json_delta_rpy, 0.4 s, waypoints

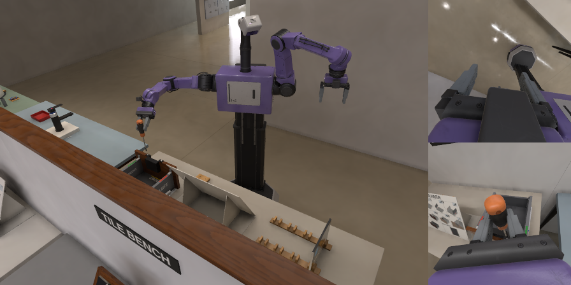R 500 -496 344, 87 4 -49, 4 -100 0, 33. L 346 466 499, 0 0 -100, 0 -100 0, 94. Base. Camera 1716 288 1157, -79 -25 -56, -25 97 -6

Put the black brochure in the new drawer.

{"right": {"position": {"x": -6.9, "y": -0.5, "z": -19.3}, "rotation": {"roll": 0.0, "pitch": -0.8, "yaw": -3.3}, "grip": 0.24}, "left": {"position": {"x": -0.2, "y": 0.1, "z": 0.0}, "rotation": {"roll": 0.0, "pitch": -0.1, "yaw": 0.0}}, "base": {"forward": -0.1, "left": 0.0, "turn_left": 0.0}}
